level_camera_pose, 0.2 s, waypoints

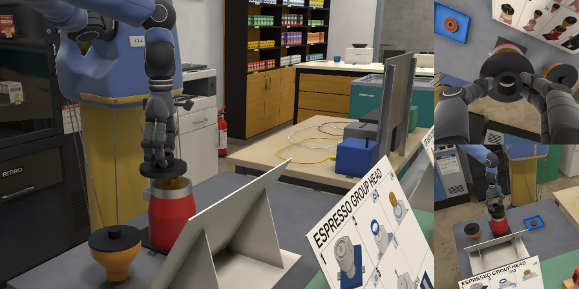R -144 340 1074, 0 100 0, -28 0 -96, 46, tips 0 -35 176, 15 34 178, -15 34 178. Base. Camera 588, 0 28 96, 100 0 0
R464585518500600500472500404046t500500500i500500500m500500500 B500500500

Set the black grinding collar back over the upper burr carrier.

R468588518500600500472500404032t500544480i500464486m500464487
